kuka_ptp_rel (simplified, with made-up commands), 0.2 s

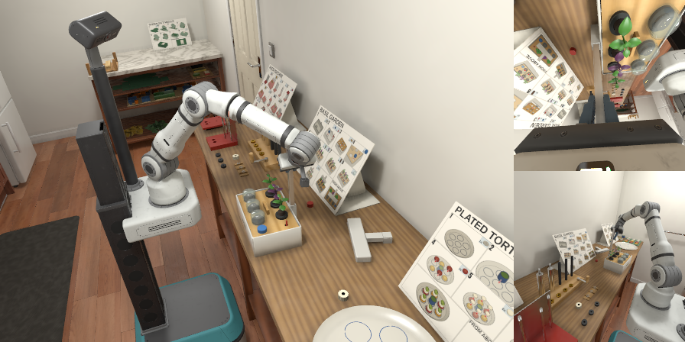R joints 50 38 73 30 103 -139, 477 -332 239, 5 70 -71, -100 7 0, 15. Torso joints 511. Base. Camera 87 -1404 920, 21 83 -51, 95 -30 -10

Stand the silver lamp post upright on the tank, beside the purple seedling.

PTP_REL {A1 0.01, A2 0.11, A3 0.33, A4 -0.06, A5 -0.38, A6 -0.24}
GRIP(0.0)
